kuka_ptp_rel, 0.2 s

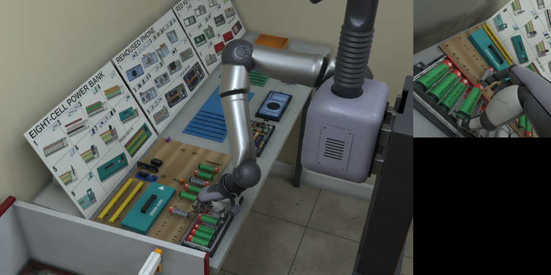R joints 105 -12 51 117 54 72 -38, 334 120 47, 0 0 -100, 100 0 0, 39, tips 14 4 105, 13 74 105, 5 38 53, -8 37 47. Torso joints 828. Base. Camera -64 1010 1065, 33 -72 -61, -92 -40 -1

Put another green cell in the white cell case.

PTP_REL {A1 -0.80, A2 -0.42, A3 -0.61, A4 -0.36, A5 -1.09, A6 0.35, A7 0.24}
GRIP(24.0)
